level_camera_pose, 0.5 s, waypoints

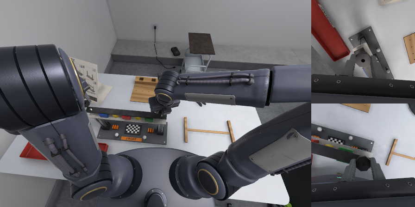R 27 494 275, -5 98 20, 97 0 26, 32. L -332 493 312, 1 100 0, 61 0 79, 32. Base. Head 0 58. Camera 788, 0 85 53, 100 0 0
R507623319495598520597500526032 L417623328501600500561500579032 B500500500 E500500

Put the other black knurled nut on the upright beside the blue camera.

R507625317495598521597500525019 L417623328500600500561500579020 E500499
